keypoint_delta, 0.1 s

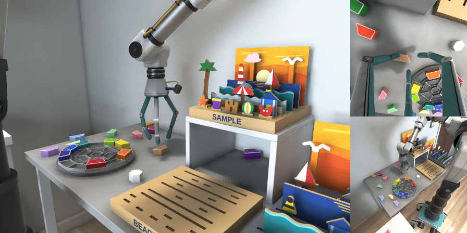R -60 276 827, 1 100 -3, -87 0 -49, 59, tips 0 -36 199, 31 18 199, -31 18 200. Base. Camera 346, 0 24 97, 100 2 0

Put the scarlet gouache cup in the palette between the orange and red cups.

R563500533514500486493502510t500500500i500500500m500500500
